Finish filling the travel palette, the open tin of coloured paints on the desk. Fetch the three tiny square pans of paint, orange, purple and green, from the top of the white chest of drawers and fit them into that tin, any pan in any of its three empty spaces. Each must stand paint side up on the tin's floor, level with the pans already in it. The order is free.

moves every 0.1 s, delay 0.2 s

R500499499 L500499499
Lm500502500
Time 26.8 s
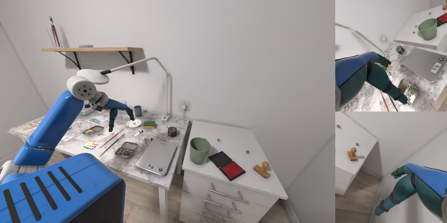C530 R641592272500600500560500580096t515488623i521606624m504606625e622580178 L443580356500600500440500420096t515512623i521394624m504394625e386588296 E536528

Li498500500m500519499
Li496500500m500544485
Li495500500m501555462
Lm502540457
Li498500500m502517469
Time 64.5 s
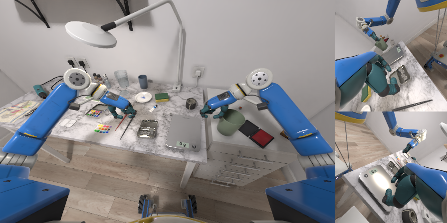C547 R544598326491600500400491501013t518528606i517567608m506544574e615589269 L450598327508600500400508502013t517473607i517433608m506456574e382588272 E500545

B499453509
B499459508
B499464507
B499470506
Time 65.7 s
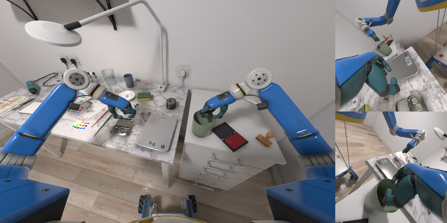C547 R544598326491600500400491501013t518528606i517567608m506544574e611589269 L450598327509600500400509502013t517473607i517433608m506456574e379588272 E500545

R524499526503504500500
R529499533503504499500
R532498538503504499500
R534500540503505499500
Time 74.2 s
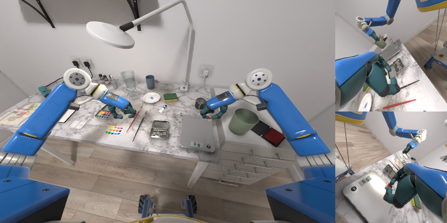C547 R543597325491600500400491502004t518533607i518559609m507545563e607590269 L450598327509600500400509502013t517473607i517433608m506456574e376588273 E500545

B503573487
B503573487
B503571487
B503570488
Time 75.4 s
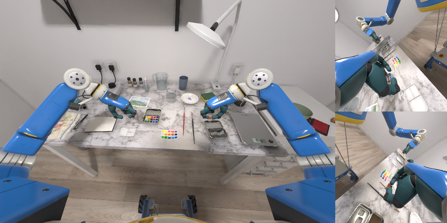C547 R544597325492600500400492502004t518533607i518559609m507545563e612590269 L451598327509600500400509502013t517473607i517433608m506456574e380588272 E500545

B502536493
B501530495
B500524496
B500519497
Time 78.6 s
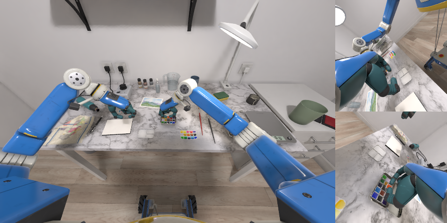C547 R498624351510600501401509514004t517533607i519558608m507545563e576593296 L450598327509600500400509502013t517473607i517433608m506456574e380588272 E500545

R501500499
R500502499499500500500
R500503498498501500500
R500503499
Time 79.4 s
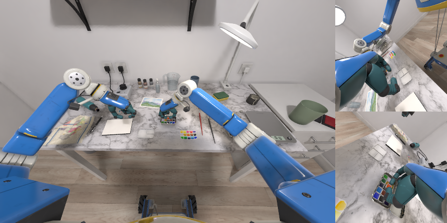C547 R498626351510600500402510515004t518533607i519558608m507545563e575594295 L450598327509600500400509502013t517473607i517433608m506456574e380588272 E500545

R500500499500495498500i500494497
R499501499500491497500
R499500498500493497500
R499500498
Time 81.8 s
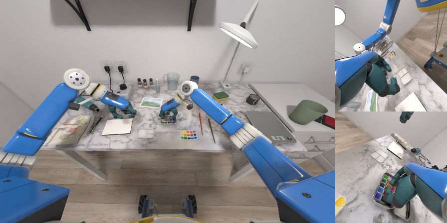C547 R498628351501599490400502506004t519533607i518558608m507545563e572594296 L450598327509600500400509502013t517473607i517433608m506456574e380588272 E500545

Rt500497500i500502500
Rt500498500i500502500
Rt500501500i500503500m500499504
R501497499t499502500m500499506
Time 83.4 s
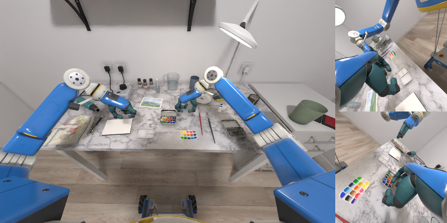C547 R522609346501600490400502506013t518527606i517567607m507544574e589589291 L450598327509600500400509502013t517473607i517433608m506456574e380588272 E500545

hold
hold
hold
hold
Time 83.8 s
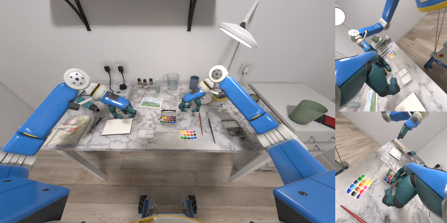C547 R525608345501599490400502506013t518527606i517567607m507544574e592588290 L450598327509600500400509502013t517473607i517433608m506456574e380588272 E500545

hold
hold
hold
hold
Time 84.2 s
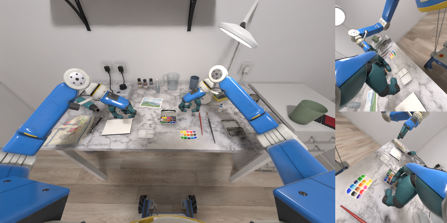C547 R525608345501599490400502506013t518527606i517567607m507544574e592588290 L450598327509600500400509502013t517473607i517433608m506456574e380588272 E500545

hold
hold
hold
hold
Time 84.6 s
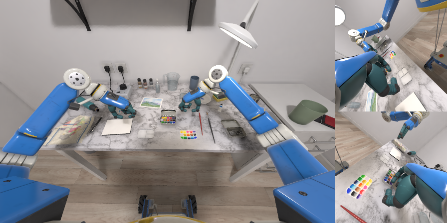C547 R525608345501599490400502506013t518527606i517567607m507544574e592588290 L450598327509600500400509502013t517473607i517433608m506456574e380588272 E500545

done
